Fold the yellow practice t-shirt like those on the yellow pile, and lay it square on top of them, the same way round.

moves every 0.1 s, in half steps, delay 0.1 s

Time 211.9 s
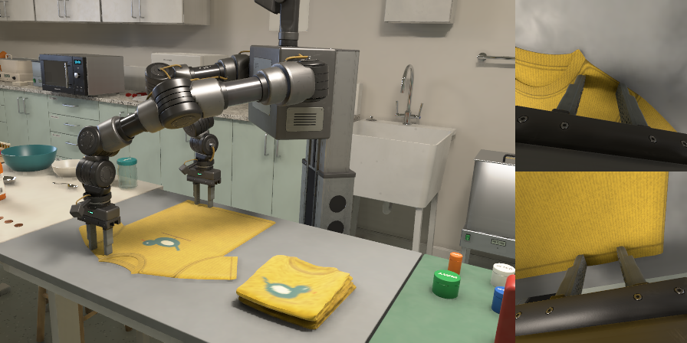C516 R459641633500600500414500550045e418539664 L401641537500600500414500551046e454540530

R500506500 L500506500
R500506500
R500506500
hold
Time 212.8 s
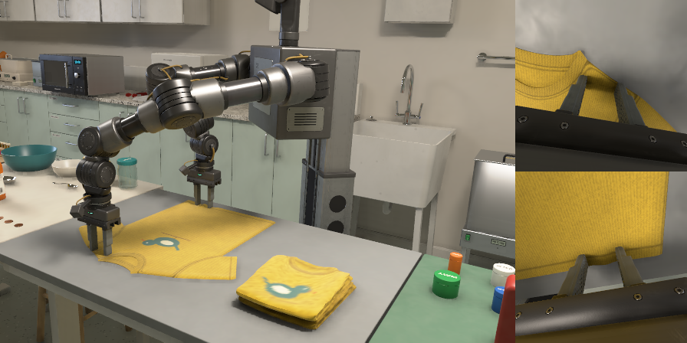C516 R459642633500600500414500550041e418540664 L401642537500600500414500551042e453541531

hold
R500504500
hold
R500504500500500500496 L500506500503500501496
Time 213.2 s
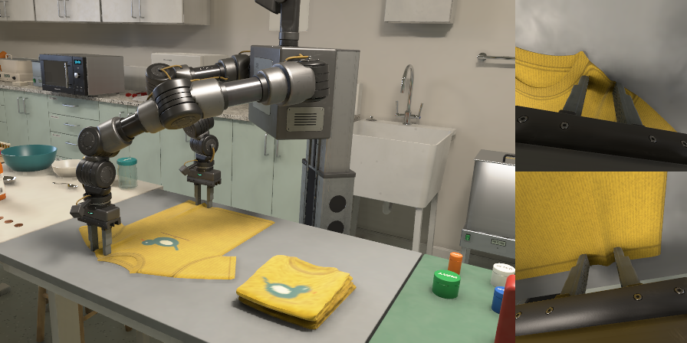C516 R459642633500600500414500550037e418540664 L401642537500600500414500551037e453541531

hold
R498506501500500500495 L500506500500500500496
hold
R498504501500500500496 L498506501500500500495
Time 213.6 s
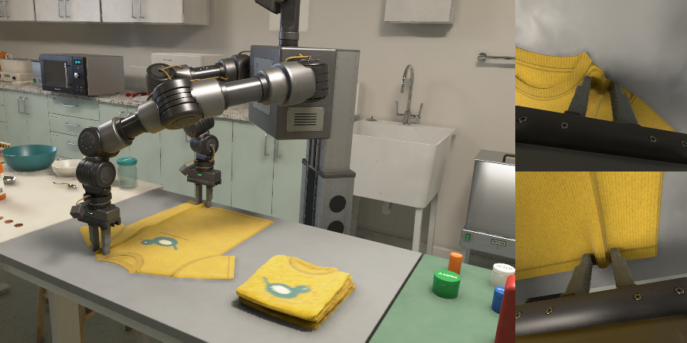C516 R459642632500600500414500550028e418540664 L401642537500600500414500551029e454541531

hold
R500506500500500500495 L500506500500500500496
hold
R498504501500500500496 L500506500500500500495
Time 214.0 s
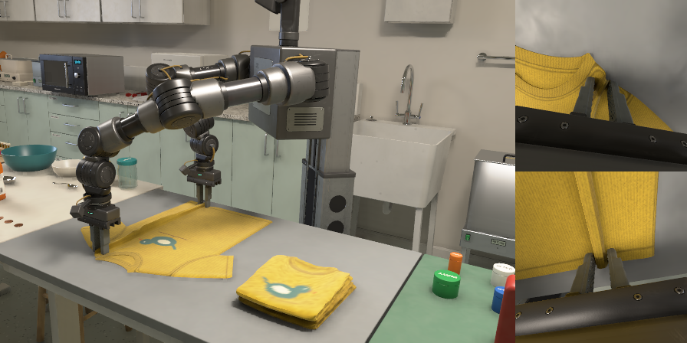C516 R459642632500600500414500550020e418540664 L401642537500600500414500550021e454541531

hold
R498506501500500500495 L500506500503500501496
hold
R500504500502500499497 L500508500500500500497
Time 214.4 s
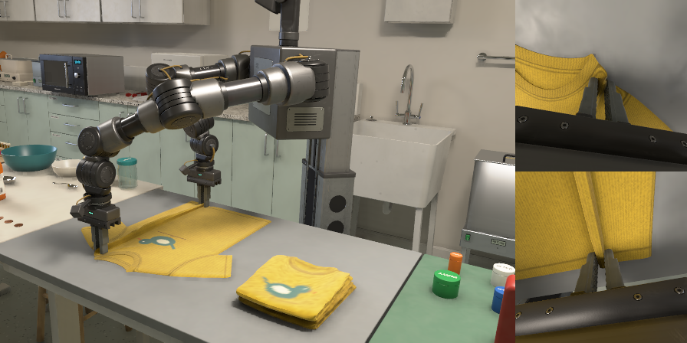C516 R459642633500600500414500550012e418540664 L401642537500600500414500550012e454541531

hold
R500506500500500500497 L498506501500500500497
hold
hold
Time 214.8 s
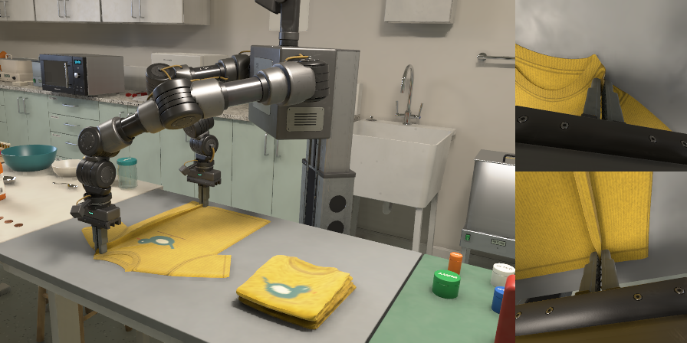C516 R459642633500600500414500551004e418540664 L401642537500600500414500550005e454541531

R500504500
hold
hold
R500506500
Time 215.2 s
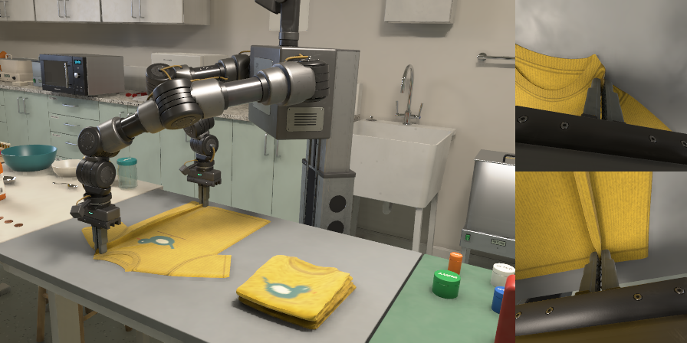C516 R459642633500600500414500551004e418540664 L401642537500600500414500550005e454541531

hold
hold
R500504500
hold
hold
R500506500
hold
hold
hold
R500504500
hold
hold
R500506500
hold
hold
hold
R500504500
hold
hold
R500506500
hold
hold
hold
R500504500
hold
hold
R500506500
hold
hold
hold
R500504500
L500508500
hold
R500506500 L500506500
hold
hold
hold
R500504500
hold
hold
R500506500
hold
hold
R500504500
hold
hold
R500506500
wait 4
R500494500 L500496500
R500480500 L500482500500502500500
R500458500501502497500 L499460498
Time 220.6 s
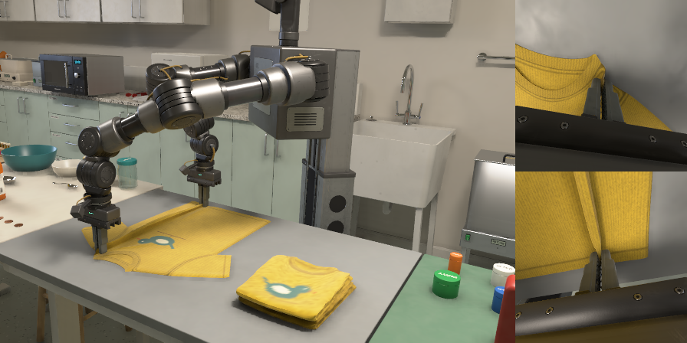C516 R459641633500600500414500551004e418540664 L401642537500600500414500550005e454541530

R500440500 L499440498498502501500
R497430502500502500500 L501428497
R491428501502500503500 L500426496501500502500
R479428501503496505500 L497426488502496503500
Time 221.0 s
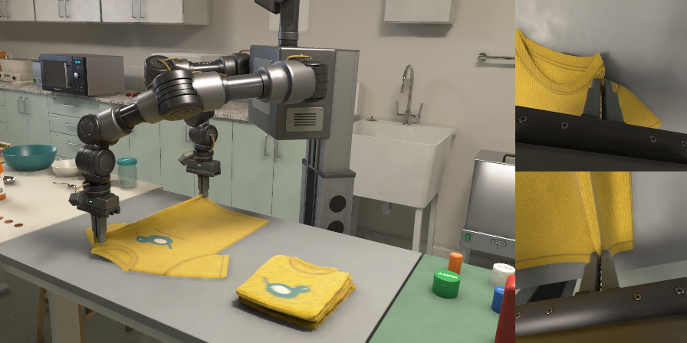C516 R459632633501600500414501551004e417531664 L401632537499600500414500551005e455534527

R473428497505492504500 L497428483503492505500
R467430496504490507500 L497430479503490505500
R466432497504490507500e509424504 L496432481506490506500
R461434497505490509500 L497432479504490507500
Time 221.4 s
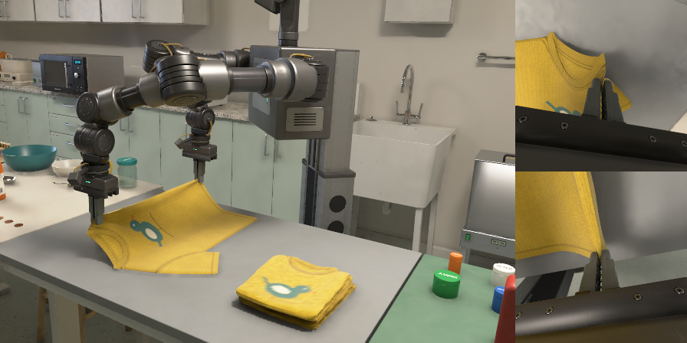C516 R454618632497600502412497548004e417518665 L400619534496600501412496548005e458525522

R457434498505490509500 L497434476505488509500
R453438495505488509500 L497438476505488509500
R451440496505488509500 L496440474505488509500
R449442493504486511500 L496442474504488511500
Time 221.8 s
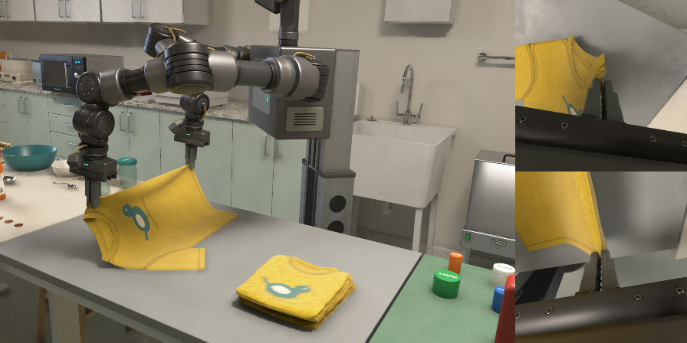C516 R446606632491600504410490542004e418504667 L400606530491600504409490541004e463518516

R448442494504486511500 L495442473504488511500
R447444492504486511500 L498444473504486511500e532470472
R444446491504486511500e523440507 L495444473504486511500e530470476
R440448489505486513500e531430501 L495446473504484511500e533474474
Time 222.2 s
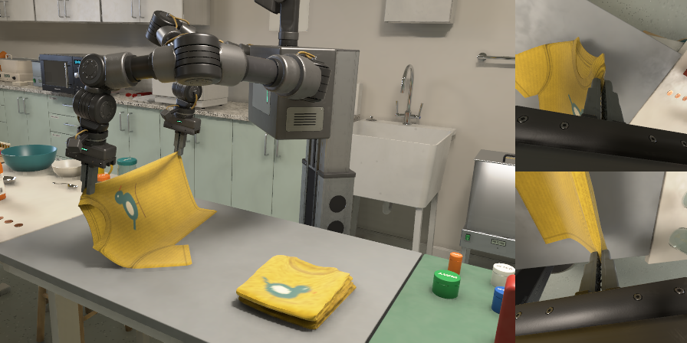C516 R436595630484599506407483533004e420495670 L399595525484598506407483533004e469513510

R440448489504486514500e531438501 L495450473503484512500e533480474
R439450487504484514500e522454506 L497450472504484514500
R437452488504484514500 L497452472504484514500
R435454487504484514500 L497452472504484514500
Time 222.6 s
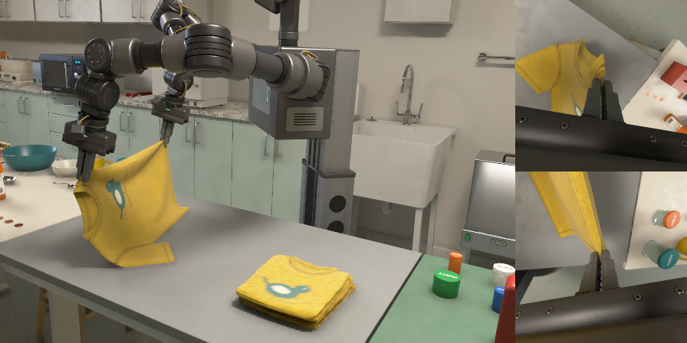C516 R425585628475597507406474524004e425484671 L398585520475597506406474523004e475509505

R435454485502484515500 L496454474503484512500
R436454482502484515500 L496456474501484513500
R436454482502484515500 L496456474501484513500
R435456480502484515500 L498458473502484515500
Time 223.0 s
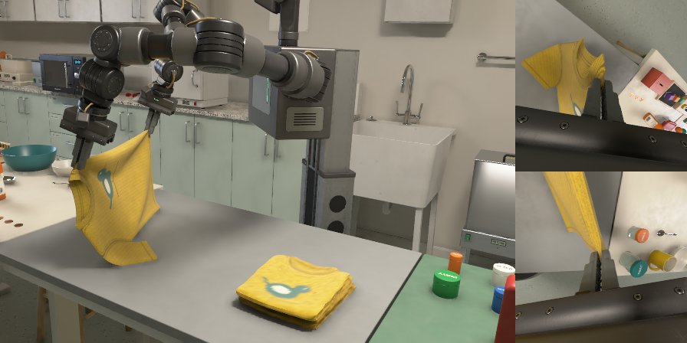C516 R411575625465594505407465512004e428478672 L397576514465594504407465512004e482506500

R433458481499484514500 L498458473502484515500
R432460480499484514500 L497458476502484515500
R434462479499484514500 L497460476499484514500
R435462476500482516500 L497462479499484514500
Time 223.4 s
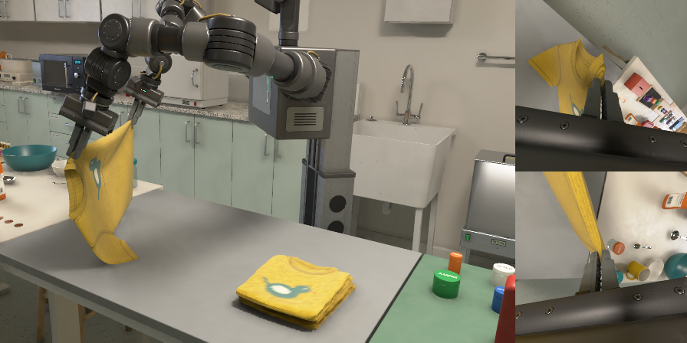C516 R401568621457590502410457503004e429476673 L397569509457590502410457503004e487505497

R435462476500482516500 L497462476499482514500
R431464473500482516500 L498464478499482514500
R433466472497484515500 L498464478499482514500
R433468472497484515500 L498466480497484515500
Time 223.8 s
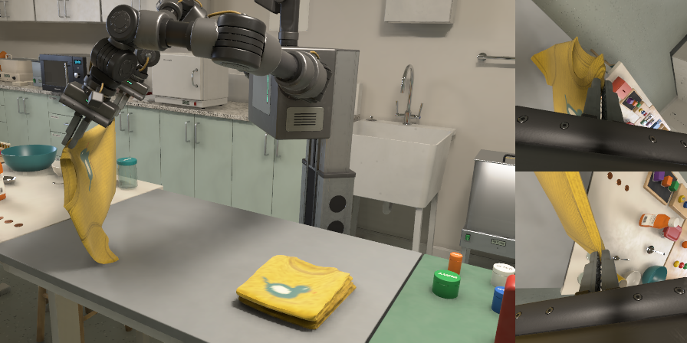C516 R388561616449586497414449493004e430475673 L397562505449586496415449493004e491504495

R433468472497484515500 L498468480497484515500
R434468471497482515500 L499470482497484515500
R441470470496484514500 L499472482498484513500
R452476477497488511500 L499476487497488511500
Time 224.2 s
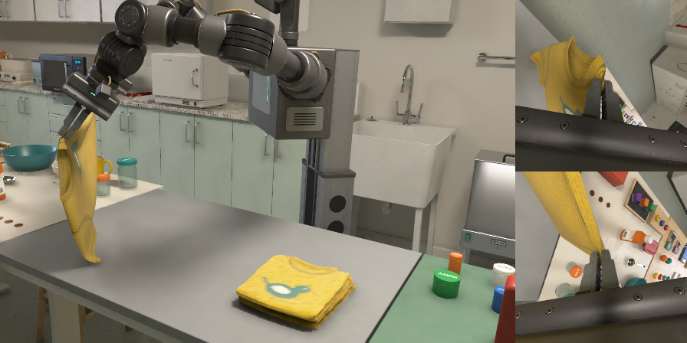C516 R375555611442581490421441485004e430476673 L396556501441580489421440485004e495504493

R465484484498492508500 L499482491498490508500e509490499
R482492492499494505500
R494496497
L500498500
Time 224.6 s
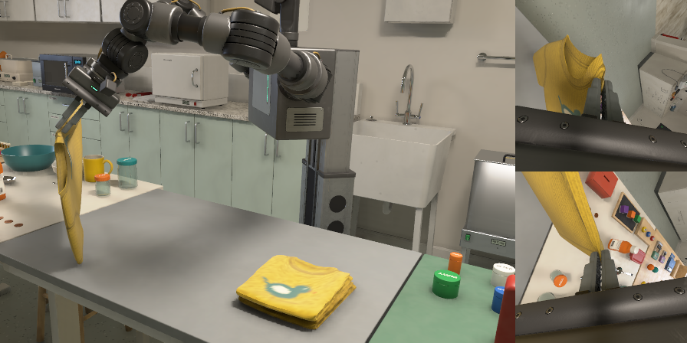C516 R368552607438577485425436481004e429477672 L396552499438577484426436481004e497502493

hold
hold
hold
hold
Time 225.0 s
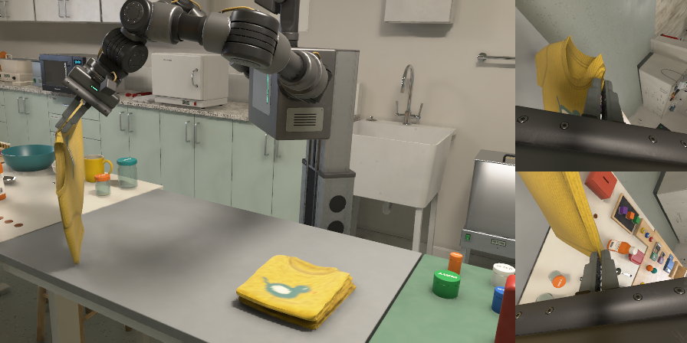C516 R368552607438577484426436480004e429477673 L396552499438577484426436481004e497502493

hold
R509502504 L511502503
R522506506 L522504506
R537510508498500501500 L536510509
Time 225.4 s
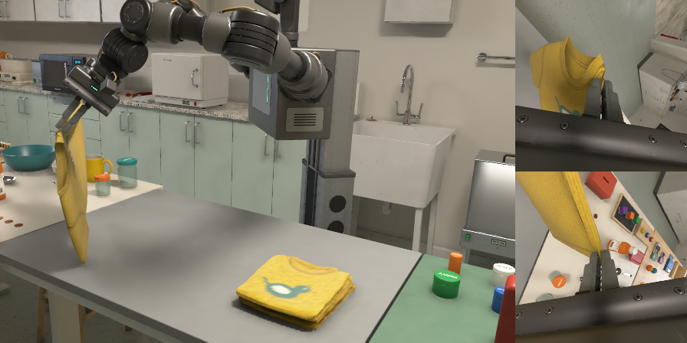C516 R368552607438577484426436480004e429477673 L396552499438577484426436481004e497502492

R549514513 L547514512
R556522516 L556520513
R556526516 L557524515
R556534513501500497500 L555530514
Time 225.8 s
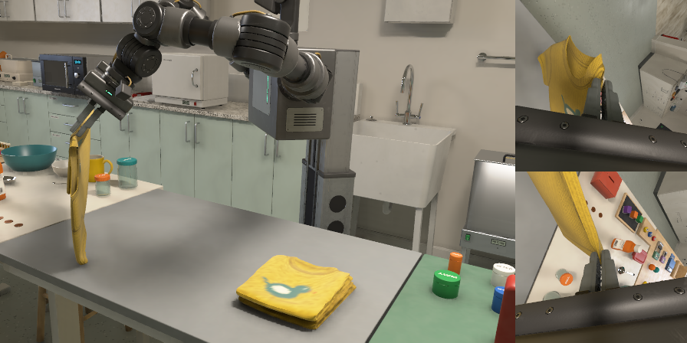C516 R377555610438576484426435481004e429475675 L406555501438576484426436481004e505505488

R552536513501500495500 L552538513501500497500
R552544513 L552542513501500495500
R550544514501500495500 L550544514501500495500
R550546514502500492500 L550544514501500495500
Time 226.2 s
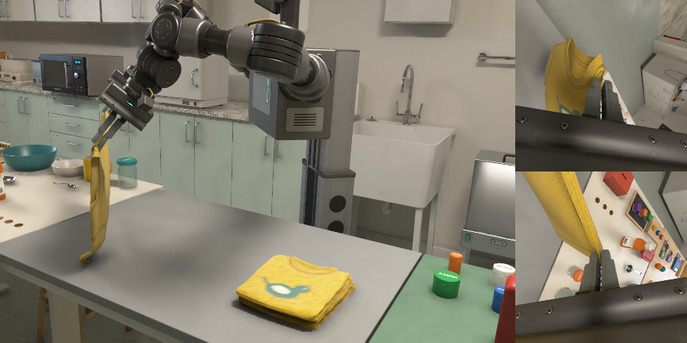C516 R386561612439578484425437481004e429476675 L414561504439577484425437481004e510508486

R550544514502500492500 L549546513501500495500e528516488
R549546513502500492500 L549546513e529512490
R549546513503500494500 L548546511502500496500e525516492
R549548513503500494500 L549546513501500495500
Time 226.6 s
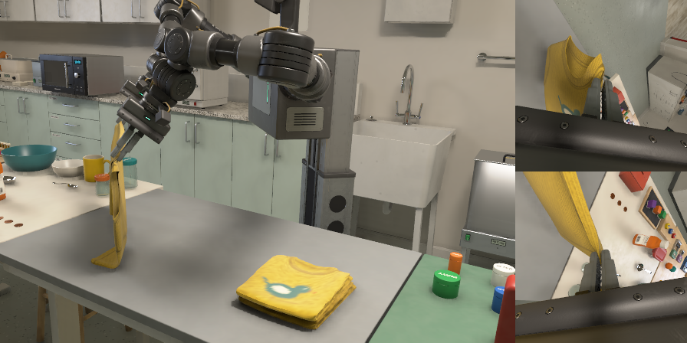C516 R396570614443581485422441480004e428478674 L423570506441579484423439480004e515511484

R549548513503500494500 L547546512501500495500
R547548512500500493500e498516480 L547548512
R545548513501500495500 L547548512502500496500
R545548513501500495500 L547548512501500495500
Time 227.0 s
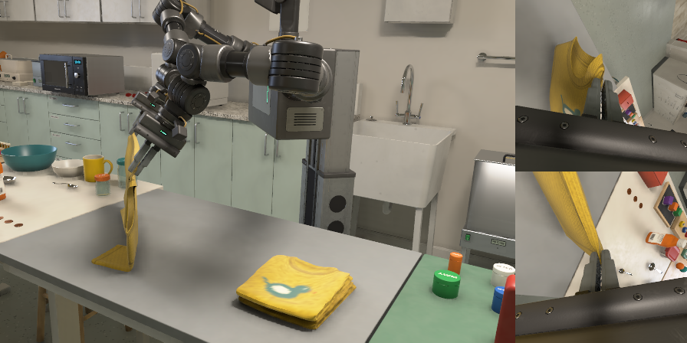C516 R405579617446583486420444479004e427482670 L432579508443581485422441479004e520515482

R547548512503500494500 L545548513
R547548512502500492500 L545548513500500496500
R548548514 L545548513502500496500
R548548514501500495500 L547548512501500495500
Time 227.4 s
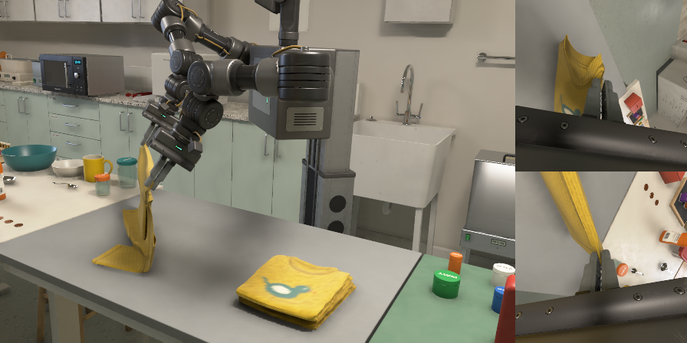C516 R414589619450586487417449478004e426488664 L442589511446583485420444479004e525521481

R547548512501500495500 L547548512501500495500
R547548512502500492500 L547548512
R545550513502500492500 L547548512502500496500
R545550513502500492500 L547548512501500495500
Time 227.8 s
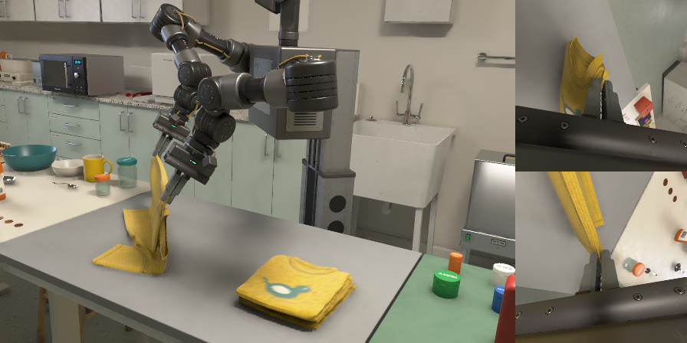C516 R422597621453587487415451478004e426492660 L450597513448584486419446479004e528524480

R547548512501500495500 L547548512501500495500
R548548514503500494500 L545548513501500495500
R547548512502500492500e499548475 L547548512503500494500
R547548512502500492500e491562484 L547548512503500494500
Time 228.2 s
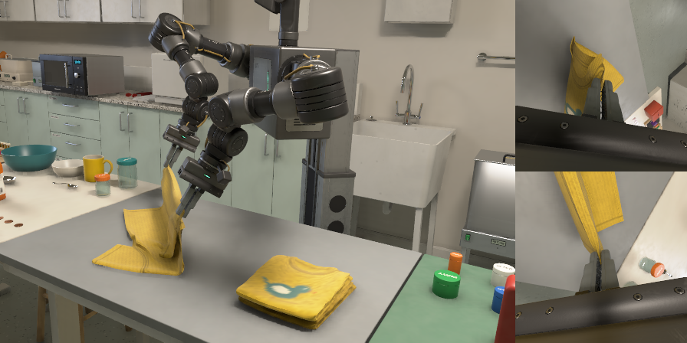C516 R431607624457589489413455477004e426500654 L458606515451586487417449478004e532528480

R547550512502500492500 L547550512501500495500
R545550513502500492500 L544548511501500495500e519512501
R545550513502500492500 L547548512502500492500
R547548512502500492500 L546548510502500492500
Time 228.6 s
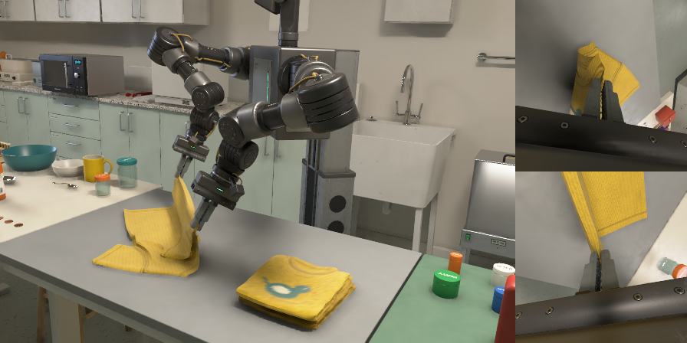C516 R439616626462592490411460477004e425511651 L467616517454588488415452478004e536531480

R547550512502500492500 L545550513502500492500
R547550512502500492500 L545550513500500493500
R547550512501500490500 L545550513503500494500
R545548513503500489500 L547550512503500494500
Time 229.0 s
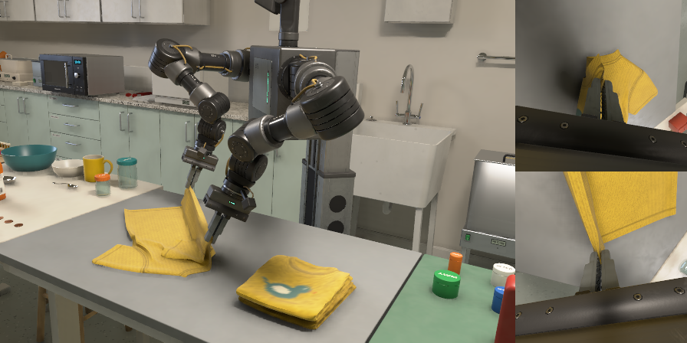C516 R448625628467594491409465476004e427520646 L475625520459590489413457477004e538534480

R545548513502500492500e498576501 L546550510501500495500
R545548513502500492500 L544546511501500495500
R542546512502500492500 L541542511
R531536510 L533534509501500497500
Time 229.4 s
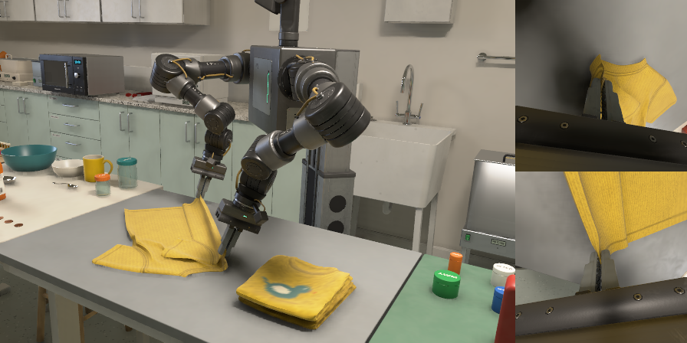C516 R456634630472596492407471476004e427533646 L484634522462592490411461477004e541537480

R525526506501500497500 L525526506501500497500
hold
R505504501
L501500502
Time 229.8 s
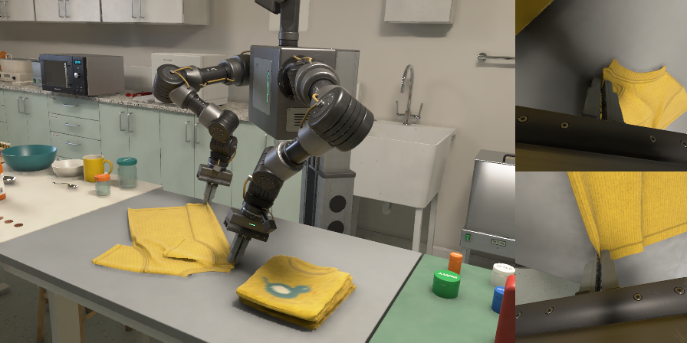C516 R461640631475596493407474476004e429540644 L489640523464593490410463476004e542539481

hold
hold
hold
R501500502501500497505 L501498502500502500504
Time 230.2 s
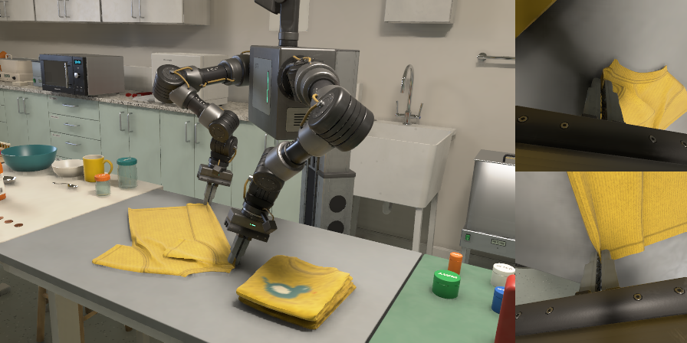C516 R461640631475596493407474476004e429539644 L489640523464593490410463476004e543539481

R504498502502500496510 L504496502502502499510
R506498503501500495500 L506494503501500497500
R508496502501500495507 L508494502501500497511
R508496502 L508496502
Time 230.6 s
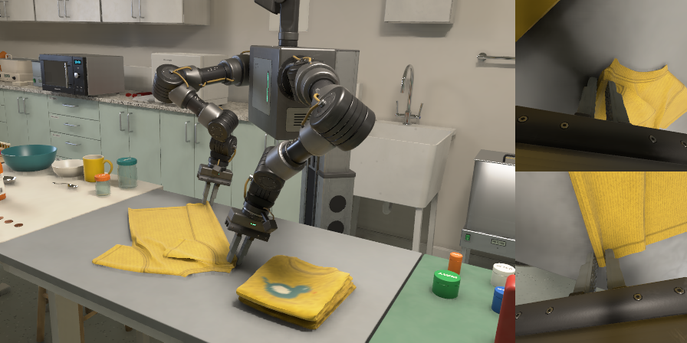C516 R462640632476597494406476476014e428539645 L489639523464593491410463477014e543539481

R507496500502500496507 L508496502501500497507
R508496502502500496500 L508496502501500497500
L506496503501500497500
R504498502501500497500
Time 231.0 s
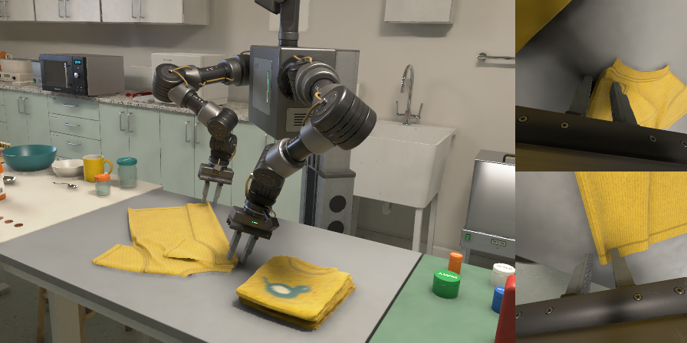C516 R463639632479598495406478475028e428539646 L491638524466594491409465477028e544538481

L501498502
hold
hold
R504484502500500496504 L505484501501500497504
